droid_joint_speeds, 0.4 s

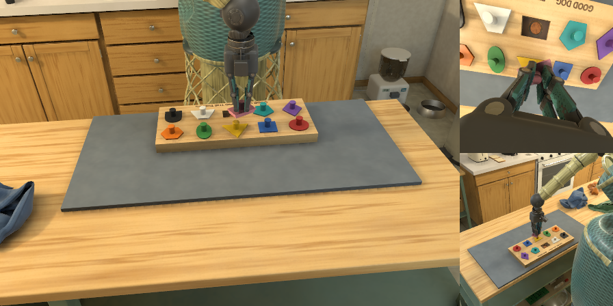R joints 132 12 45 116 -57 -48 75, 603 42 126, 0 0 -100, 1 100 0, 14. Torso joints 644. Base. Camera 1520 51 645, -80 -4 -60, -3 100 -2

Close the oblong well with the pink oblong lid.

[0.20, -0.12, -0.19, 0.33, 0.03, 0.35, 0.84, 0.91, 0.001, 0.000, 0.000, 0.000]
